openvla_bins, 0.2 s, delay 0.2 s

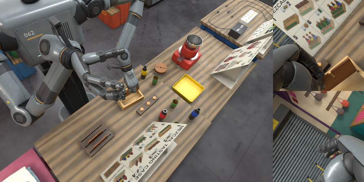R -42 -55 411, 100 -5 -3, 3 86 -51, 96, tips 17 -13 122, 29 106 123, 6 107 125, -18 107 121. L -40 -7 1010, -1 53 85, -51 -73 45, 0, tips 16 -41 123, 24 -55 124, 6 -55 124, -13 -42 57. Camera 979, 8 -51 -86

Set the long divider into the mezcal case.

128 128 128 128 128 128 255 128 128 128 128 128 128 128 128 128 128 128 128 128 130 131 128 128 128 0 128 128 128 128 128 128 128 128 128 128 128 128
